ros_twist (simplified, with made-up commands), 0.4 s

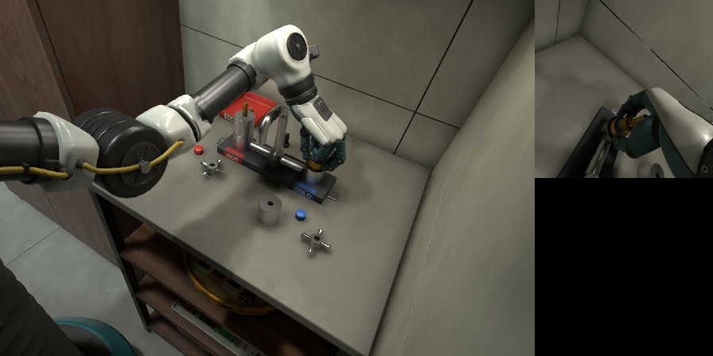R 586 -462 78, 0 0 -100, -5 -100 0, 27, tips 14 25 124, 24 68 125, 5 67 126, -9 40 57, -21 40 52. Base. Camera 73 -540 500, 68 23 -70, 43 -90 11

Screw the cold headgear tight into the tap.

twist: {linear: {x: -0.004, y: 0.000, z: -0.001}, angular: {x: -0.01, y: 0.00, z: 1.51}}
gripper: {position: 0.035}
thumb: {thumb_x: -0.003, thumb_y: -0.012, thumb_z: 0.000}
index: {index_x: 0.000, index_y: 0.010, index_z: 0.000}
middle: {middle_x: 0.000, middle_y: 0.010, middle_z: 0.001}
ring: {ring_x: 0.000, ring_y: 0.000, ring_z: 0.000}
little: {little_x: 0.000, little_y: 0.000, little_z: 0.000}
cmd_vel: {linear: {x: 0.000, y: 0.000}, angular: {z: 0.000}}
